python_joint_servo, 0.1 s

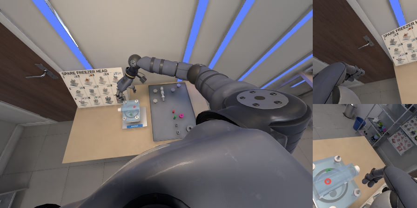R joints 53 28 -65 82 87 -68 -54, 512 -47 224, -1 -1 -100, -10 99 -1, 73, tips 15 2 124, 23 90 125, 6 91 125, -10 40 66, -21 39 59. L joints 15 70 29 118 75 -103 18, 415 450 535, 0 0 -100, -100 0 0, 96, tips 15 12 123, 21 -106 124, 4 -106 125, -13 -107 122, -28 -104 102. Torso joints 900. Base. Head -29 62. Camera 107 -29 792, 41 -22 -89, -48 -88 0
right.servo_j([0.933, 0.488, -1.143, 1.434, 1.525, -1.182, -0.949])
right.gripper.move(0.073)
right.move_thumb(0.015, 0.002, 0.124)
right.move_index(0.023, 0.090, 0.125)
right.move_middle(0.006, 0.091, 0.125)
right.move_ring(-0.010, 0.040, 0.066)
right.move_little(-0.021, 0.039, 0.059)
left.servo_j([0.255, 1.213, 0.501, 2.065, 1.316, -1.799, 0.310])
left.gripper.move(0.096)
left.move_thumb(0.015, 0.012, 0.123)
left.move_index(0.021, -0.106, 0.124)
left.move_middle(0.004, -0.106, 0.125)
left.move_ring(-0.013, -0.107, 0.122)
left.move_little(-0.028, -0.104, 0.102)
torso.move(0.900)
base.move(0.000, 0.000, 0.000)
head.move(-0.503, 1.089)

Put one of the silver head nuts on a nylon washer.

right.servo_j([0.881, 0.617, -1.103, 1.511, 1.548, -1.172, -0.971])
right.gripper.move(0.051)
right.move_thumb(0.015, 0.015, 0.124)
right.move_index(0.024, 0.078, 0.125)
right.move_middle(0.007, 0.079, 0.125)
right.move_ring(-0.010, 0.041, 0.065)
left.servo_j([0.254, 1.213, 0.502, 2.064, 1.315, -1.798, 0.308])
